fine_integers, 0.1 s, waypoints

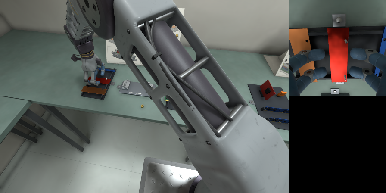R 710 536 27, -1 0 -100, 100 0 -1, 40, tips 18 -28 130, 18 28 130, -18 28 130, -18 -28 131. Camera 272 203 546, 58 10 -81, 17 -98 0
71050,53551,2737,-22168,-22175,83,3989,1842,-2772,13034,1842,2817,13047,-1842,2816,13047,-1842,-2825,13082

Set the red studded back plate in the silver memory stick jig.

71250,53355,1413,-22091,-22309,21,4043,1842,-2757,13033,1842,2786,13070,-1842,2786,13070,-1842,-2790,13069
